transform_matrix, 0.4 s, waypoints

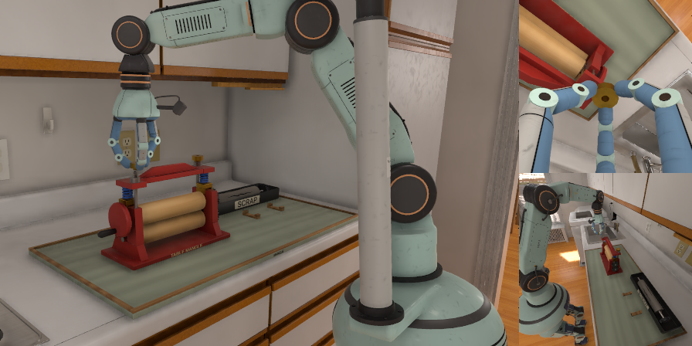R 408 336 247, -1 1 -100, -16 99 1, 23, tips 0 -19 146, 17 10 146, -17 10 146. Base. Camera -379 868 426, 63 -75 -21, -76 -65 4
matrix: -0.988 -0.155 -0.011 0.408 -0.155 0.988 0.005 0.336 0.010 0.007 -1.000 0.247; gripper: 0.023; thumb: 0.000 -0.019 0.146; index: 0.017 0.010 0.146; middle: -0.017 0.010 0.146
base: 0.000 0.000 0.000

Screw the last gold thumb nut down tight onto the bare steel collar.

matrix: -0.964 -0.267 -0.008 0.431 -0.267 0.964 0.002 0.325 0.007 0.004 -1.000 0.274; gripper: 0.009; thumb: 0.000 -0.005 0.140; index: 0.001 0.000 0.137; middle: 0.000 0.000 0.137
